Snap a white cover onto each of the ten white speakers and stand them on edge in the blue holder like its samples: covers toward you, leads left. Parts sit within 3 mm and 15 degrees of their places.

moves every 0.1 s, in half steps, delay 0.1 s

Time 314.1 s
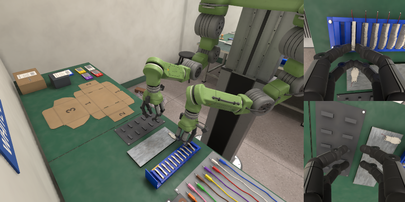C536 R504633404499600500584501445021t519481646i518518646m482519646r482481647e557594456 L542650378492599493427489433001t519506647i518489647m482494646r482505646e621604396

Lt500501500i500499500m500499500r500501500
L504500502t500501500m500499500r500501500
L504498502t500501500i500498500m500498500r500502500
L504490501t500502500i500497500m500498500r500502500
R504500499500504500500t500501500m500499500r500501500 L504476497
R515500492502526502500t500503500i500496499m500495499r500505499e508492499 L509442479502500498500t500508499i500493500m500492500r500508500e498494498
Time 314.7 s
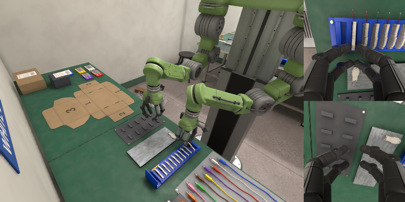C536 R504633404499600500584501445021t519481646i518518646m482519646r482481647e557594456 L543649378492599493427489433006t519509647i518486647m482491646r482508646e622604396

R531502482503552506500t500501500i500500501m500499500r500501500 L514414455t500508499i500495500m500493500r500509500
R546506474507576511500t500503500i500495499m500495499r500505499 L521410428502500496500i500497500
R553508469506592513500t500499501i500501501m500502501r500498501 L528422409505500495500i500501500
R555508465504598515500 L532434397505502495500m500499501
R555510465504600515500 L532442393505502495500
